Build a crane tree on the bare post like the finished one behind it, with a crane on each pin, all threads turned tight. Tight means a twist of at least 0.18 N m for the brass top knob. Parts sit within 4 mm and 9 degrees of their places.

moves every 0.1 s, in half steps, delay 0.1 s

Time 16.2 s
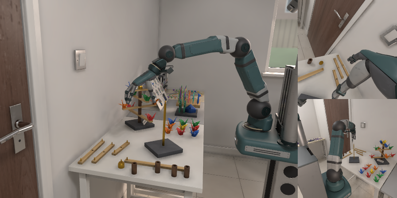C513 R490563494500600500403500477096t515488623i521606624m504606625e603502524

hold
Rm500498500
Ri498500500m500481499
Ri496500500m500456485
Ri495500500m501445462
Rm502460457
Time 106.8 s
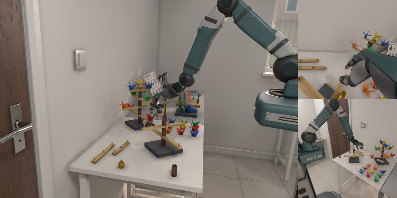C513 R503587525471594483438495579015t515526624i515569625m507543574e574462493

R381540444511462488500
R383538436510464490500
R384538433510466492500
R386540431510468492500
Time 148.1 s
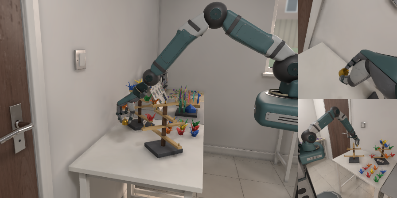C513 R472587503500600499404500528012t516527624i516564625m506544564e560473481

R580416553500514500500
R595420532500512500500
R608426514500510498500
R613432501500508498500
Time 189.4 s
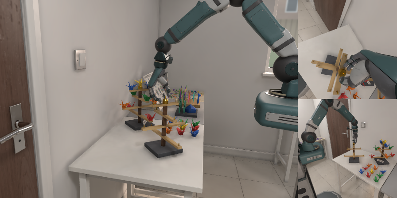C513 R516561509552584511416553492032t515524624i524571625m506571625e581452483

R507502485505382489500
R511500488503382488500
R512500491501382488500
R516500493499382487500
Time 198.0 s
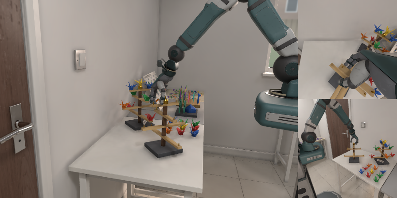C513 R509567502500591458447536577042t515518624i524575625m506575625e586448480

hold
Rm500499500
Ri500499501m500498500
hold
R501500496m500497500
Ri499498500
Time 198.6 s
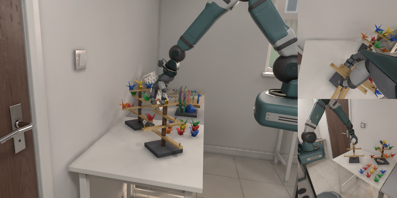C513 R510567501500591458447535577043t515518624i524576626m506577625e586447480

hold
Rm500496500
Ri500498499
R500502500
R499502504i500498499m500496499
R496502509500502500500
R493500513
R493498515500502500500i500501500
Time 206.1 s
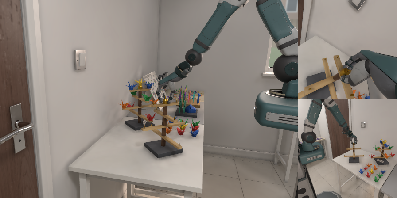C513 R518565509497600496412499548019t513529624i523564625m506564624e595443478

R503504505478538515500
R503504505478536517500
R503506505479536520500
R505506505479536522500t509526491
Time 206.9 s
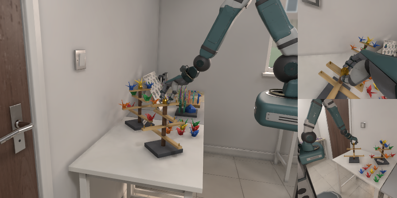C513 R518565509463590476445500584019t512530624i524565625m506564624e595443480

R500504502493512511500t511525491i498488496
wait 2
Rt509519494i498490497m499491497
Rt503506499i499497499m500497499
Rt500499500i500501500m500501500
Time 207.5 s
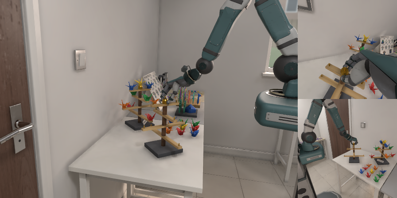C513 R519565509456587476451500587019t512530624i524565625m506564625e594443480

Rt500497500i500503500m500503500
Rt501496500i500505500m500505500
Rt502490500i500509500m500511500
Rt503489500i500507500m500509501
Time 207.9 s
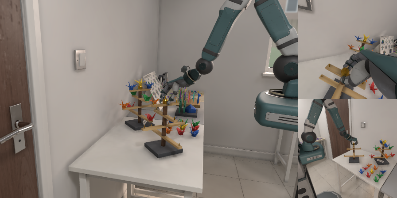C513 R518566510456587476451500587027t512526624i524568625m506567625e594444480

Rt503494500m500505501
hold
Rt501501500m500499500
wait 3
R500498500
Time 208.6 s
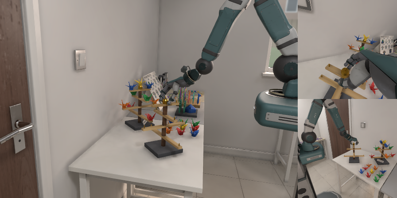C513 R518566510456586476451500587042t515518624i524575625m506575625e594444481

hold
R500494500
R502492500
R505484503500502500500
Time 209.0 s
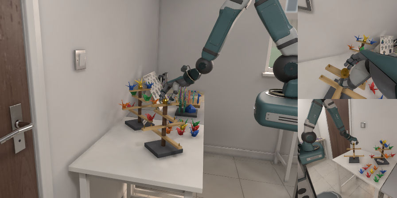C513 R518565510456586476451500587042t515518624i524575625m506575625e594443480

R511478507
R513474507500504500500
R513476507
R509484504
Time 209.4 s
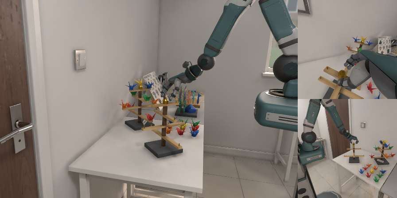C513 R520560511455586476453500588042t515518624i524575625m506575625e599441479

hold
hold
hold
R498494500
R494488499500498498500
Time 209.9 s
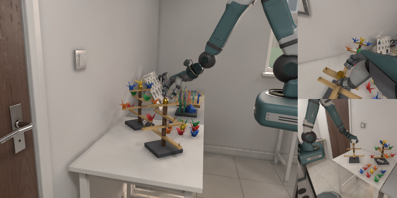C513 R521559511456587477453500588042t515518624i524575625m506575625e601440478

R487490495499496496500
R479498491499494494500
R474504490500492492500
R472508487500492492500
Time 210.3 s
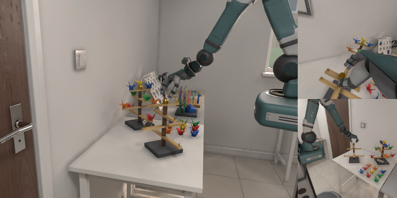C513 R519557510458588475451501587042t515518624i524575625m506575625e601440477

R470508487500492492500
R470510487500490492500
R474516488500492492500
R478520489499494494500
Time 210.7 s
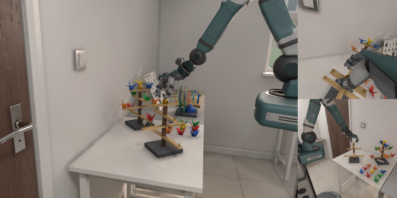C513 R513559508466590472445505584042t515518624i524575625m506575625e597442478

R484524490500496498500
R490526490500496500500
R494528490
R494530492500498500500
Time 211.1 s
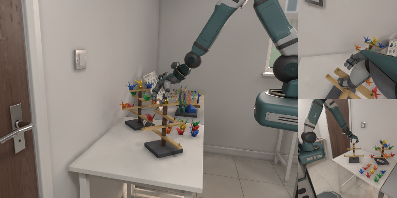C513 R510564505469591471442507581042t515518624i524575625m506575625e592444479

R495522493500498500500
R500514490500498500500
R505504489500498500500
R507500489
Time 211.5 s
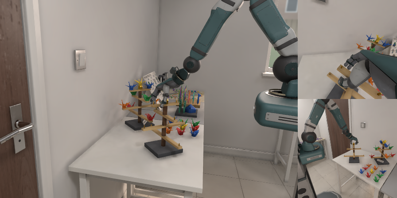C513 R509569504470591470441507581042t515518624i524575625m506575625e588446480

R506500491500498500500
R504500491
hold
Ri500498500
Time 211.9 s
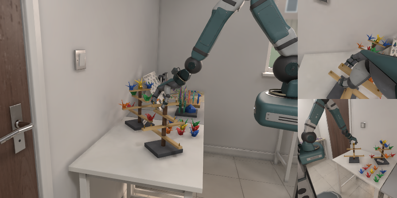C513 R510569502470591470440507580043t515518624i524577626m506575625e588446479

Ri500497500
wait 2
Ri500497499
Ri500496499
hold
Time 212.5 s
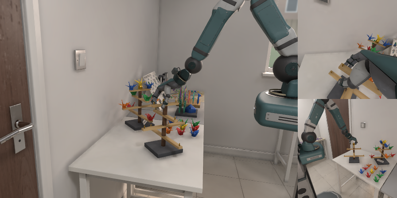C513 R510569502470591470440507580043t515518624i524576626m506575625e588446479

hold
R500500502
R496500507i500496500
R495498513500502500500
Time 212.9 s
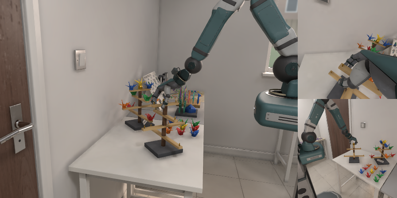C513 R510569502470591470440507580042t515518624i524575625m506575625e588446479

R495496513
R498490510500502500500i500499500
R502476511500502500500i500502500
R506464512500504500500i500503500
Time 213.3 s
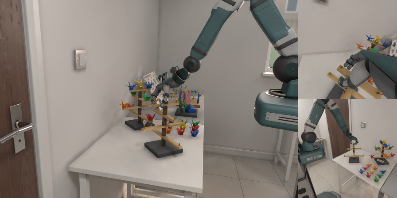C513 R509568504470591470441507581040t515518624i524572625m506575625e588446480

R506474510
hold
hold
R498500500
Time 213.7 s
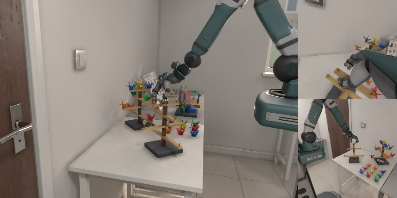C513 R510564506470591471443507582042t515518624i524575625m506575625e592444479

R500498498
R502492498504496499500
R502484500509490498500
R504480499516478493500
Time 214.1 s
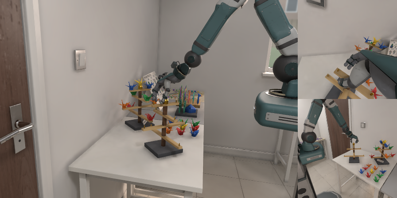C513 R510563506471591472441506580042t515518624i524575625m506575625e593444478

R507482497525468489500
R507484495532458487500
R510484494538452486500
R512486492538448486500
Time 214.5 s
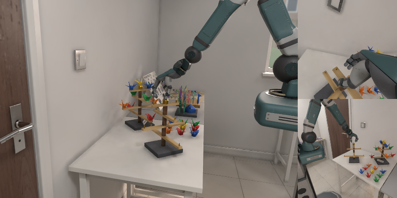C513 R512559506484597484423497563042t515518624i524575625m506575625e596442477

R512486492538450486500
R512488492538450486500
R512490492538448486500
R513492495538450484500
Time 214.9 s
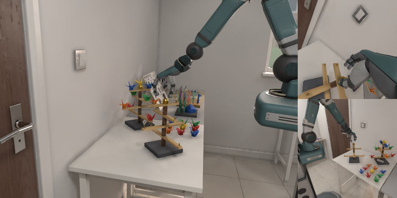C513 R515557505495599509405493529042t515518624i524575625m506575625e600440474

R513496497536452486500
R510506500529462488500
R507516504522474493500
R502526509511486496500
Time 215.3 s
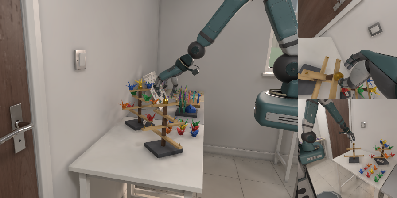C513 R518557506498595531400499498042t515518624i524575625m506575625e602439473

R502530511504496499500
R499532512500502500500
R499530512
R500520508500502500500
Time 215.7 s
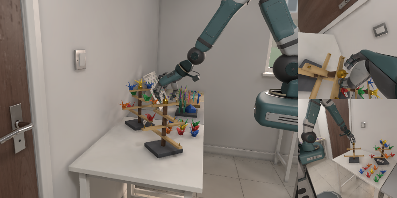C513 R518562508498594535400500494042t515518624i524575625m506575625e597441475

hold
hold
hold
Rt500505500i500496500m500495500
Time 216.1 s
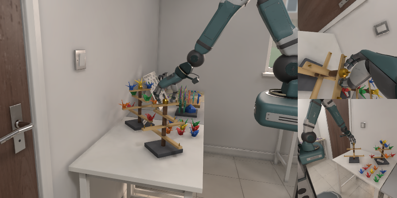C513 R518564509498594535400500495042t515518624i524575625m506575625e595442476

hold
Ri500496500m500495500
Rt500504500i500496500m500495500
Ri500496500m500495500
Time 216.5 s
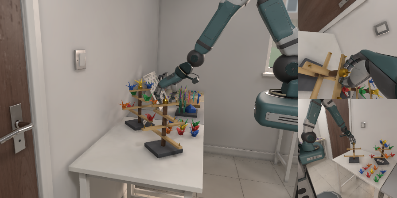C513 R518564509498594535400500495033t515523624i524571625m506570625e595442476

Rt500503500i500496500m500495500
Rt500504500i500496500m500495500
Rt500504500i500496500m500495500
Rt500499500i500496500m500500499
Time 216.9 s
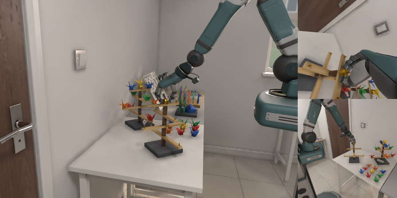C513 R518564509498594535400500495024t515526624i524566625m506564626e595442476

Ri500495500m500500499
Rt500506499i499498500m500496499
Rt501517496i499494498m500490497
Rt502522494i498491497m500488496
hold
Ri498491497m499488495
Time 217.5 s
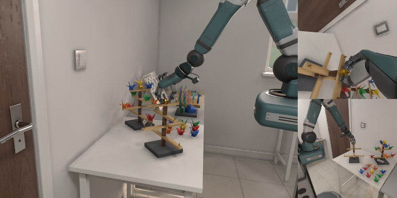C513 R518564509498594535400500495020t515528624i523563625m506563626e595442476

Rt501520494
Ri499491497
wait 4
R500504500
R500508500498502500500
R500508502494508501500t502522493m500488495
R499506504488516499500t502525492i498490497m500487495
R499506504482522500500t503527490i498489496m499485494
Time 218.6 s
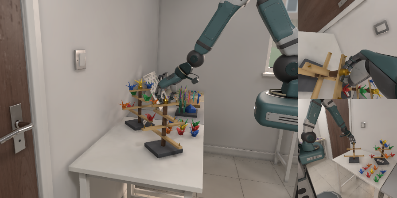C513 R518565509498594533400499497019t515528624i524562625m506563625e594442477

R499506504477528501500t504528489i498488496m499485493
R499504506477532503500
R501504506477532503500t506528490
R501504506476534505500
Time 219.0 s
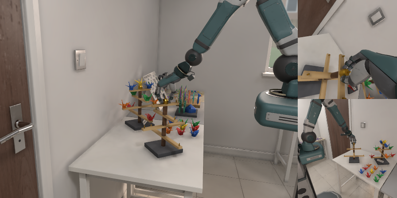C513 R517565509502598519401499516018t512528624i524561625m506562625e594443477

R501504506476536507500
R503504507478536507500t510528490i498490497m499484493
R503504507477534509500
R505504507479534510500t513528490
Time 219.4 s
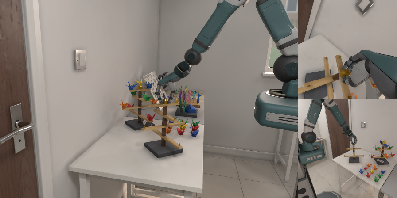C513 R517565509501600504407499536018t509529624i524560625m507563625e594443478

R505506507479536512500
R505506505478536514500
R505506505478534514500
R505506505480534516500t513528490i497489496
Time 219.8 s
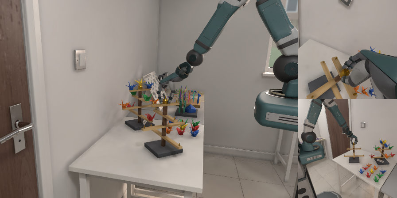C513 R518565509490599488420499560018t510529624i525561625m507563625e595443479

R505506503482532516500
R505506503484526515500t514529489
R503506503489520512500
R502504500492512506500
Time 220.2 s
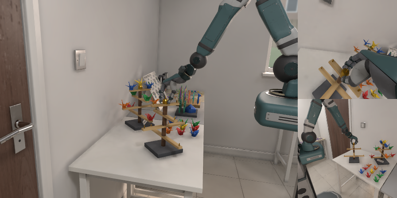C513 R518565510476595480434500575019t510529624i524562625m507563625e595443479

Rt514528490i497486495
hold
hold
Rt508514496i499493497m499491496
Rt499500500i501500500m500499500
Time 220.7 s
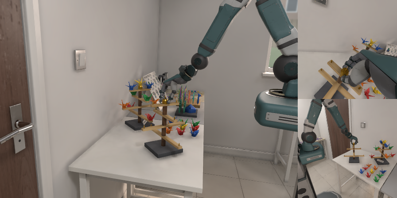C513 R518565509473594478438500578019t511529624i524563626m507563625e595443479

Rt500498500i500502500m500502500
R500502502500502502500t500496500i499504500m500504500
Rt502491500i500511500m500510500
Rt504489500i500510500m500512499
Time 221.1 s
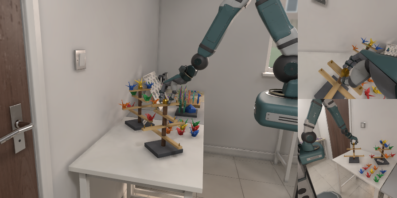C513 R518565509472594478438500578027t510525624i524566626m507567625e595443480

Rt504493501m500508500
Rt503498501m500502500
Rt501501500
hold
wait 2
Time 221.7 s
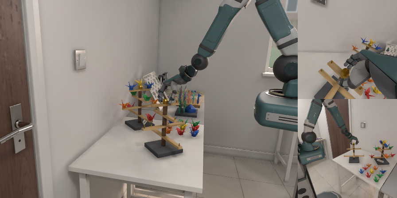C513 R518565510472593478438500579042t515518624i524575626m507575625e595443480

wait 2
R500496500
R500494500
R502488500
R505480503500502500500
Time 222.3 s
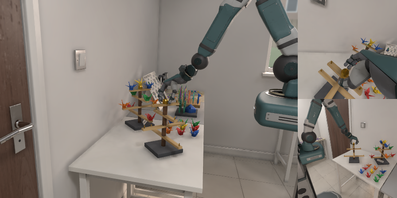C513 R518565510472593478438500579042t515518624i524575626m507575625e595443479

R509472506
R511470507
R507476506500502500500
hold
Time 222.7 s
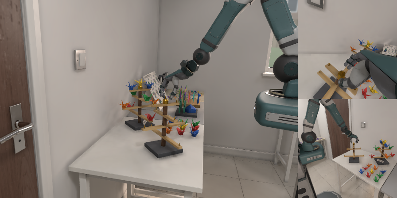C513 R520559511472594479439500579042t515518624i524575626m507575625e600440477

hold
hold
R498494500
R496490499498500500500
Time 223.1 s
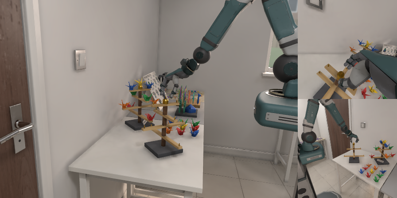C513 R520558511471593479440500580042t515518624i524575626m507575625e601440477

R491492496496502499500
R483498492496502501500
R479506491494502501500
R477510491494504501500
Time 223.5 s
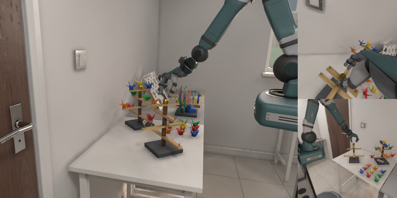C513 R517557510471593477440502580042t515518624i524575626m507575625e601440476

R476512490493504503500
R476514488493504503500
R478518489494502501500
R482520490496502501500
